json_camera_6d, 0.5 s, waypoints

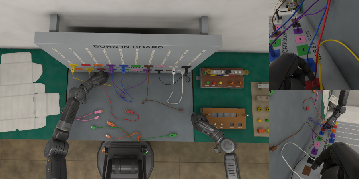R 354 141 1106, 1 -73 69, -100 -2 -1, 16, tips 15 25 124, 15 69 125, 6 43 74, -10 40 66, -21 39 59. L -205 -107 1219, 2 -73 68, -100 -2 1, 5, tips 17 -33 107, 18 -59 108, 7 -46 62, -10 -43 55, -22 -42 50. Base. Camera 1275, 1 -13 -99
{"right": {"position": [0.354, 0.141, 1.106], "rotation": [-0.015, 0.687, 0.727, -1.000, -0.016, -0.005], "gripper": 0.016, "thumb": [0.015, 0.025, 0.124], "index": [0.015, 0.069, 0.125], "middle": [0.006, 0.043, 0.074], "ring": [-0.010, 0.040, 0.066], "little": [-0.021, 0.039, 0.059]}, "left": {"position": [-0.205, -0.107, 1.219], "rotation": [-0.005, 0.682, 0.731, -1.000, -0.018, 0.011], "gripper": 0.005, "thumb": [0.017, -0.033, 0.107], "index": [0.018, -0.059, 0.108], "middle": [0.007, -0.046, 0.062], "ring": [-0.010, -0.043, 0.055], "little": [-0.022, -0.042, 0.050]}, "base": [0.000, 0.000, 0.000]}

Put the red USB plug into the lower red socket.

{"right": {"position": [0.354, 0.141, 1.106], "rotation": [-0.018, 0.688, 0.726, -1.000, -0.018, -0.008], "gripper": 0.017, "thumb": [0.015, 0.025, 0.124], "index": [0.015, 0.069, 0.125], "middle": [0.006, 0.043, 0.074], "ring": [-0.010, 0.040, 0.066], "little": [-0.021, 0.039, 0.058]}, "left": {"position": [-0.205, -0.114, 1.220], "rotation": [-0.094, 0.691, 0.716, -0.995, -0.034, -0.098], "gripper": 0.000, "thumb": [0.017, -0.042, 0.101], "index": [0.020, -0.048, 0.101], "middle": [0.007, -0.046, 0.062], "ring": [-0.010, -0.043, 0.056], "little": [-0.022, -0.042, 0.051]}, "base": [0.000, 0.000, 0.000]}
